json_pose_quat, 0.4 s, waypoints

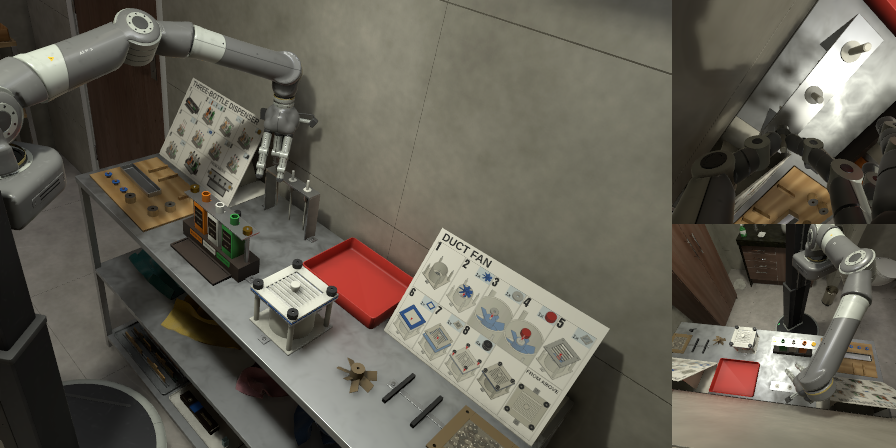R 622 -475 200, 0 0 -100, -100 6 0, 3, tips 0 -15 175, 30 110 168, 0 11 178, -30 109 169. Base. Camera -779 -708 978, 82 2 -57, 11 -99 13
{"arm": {"position": [0.622, -0.475, 0.200], "rotation": [0.000, -0.686, 0.727, -0.001], "gripper": 0.003, "thumb": [0.000, -0.015, 0.175], "index": [0.030, 0.110, 0.168], "middle": [0.000, 0.011, 0.178], "ring": [-0.030, 0.109, 0.169]}, "base": [0.000, 0.000, 0.000]}

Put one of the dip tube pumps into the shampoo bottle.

{"arm": {"position": [0.622, -0.475, 0.270], "rotation": [0.003, -0.686, 0.727, -0.003], "gripper": 0.000, "thumb": [0.000, -0.007, 0.172], "index": [0.030, 0.098, 0.175], "middle": [0.000, -0.003, 0.172], "ring": [-0.030, 0.100, 0.175]}}
